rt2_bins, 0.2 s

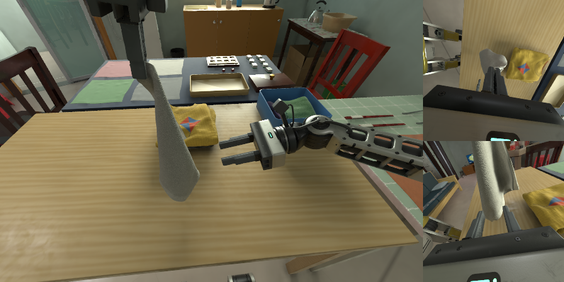R 379 -68 924, 2 97 -25, 100 -2 0, 41. L 393 76 1123, 0 13 -99, 100 -2 0, 3. Base. Head -6 46. Camera 120 -8 1233, 69 -7 -72, -10 -99 0

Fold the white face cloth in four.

0 128 128 128 128 128 128 161 128 128 128 128 128 128 255 128 128 128 128 128
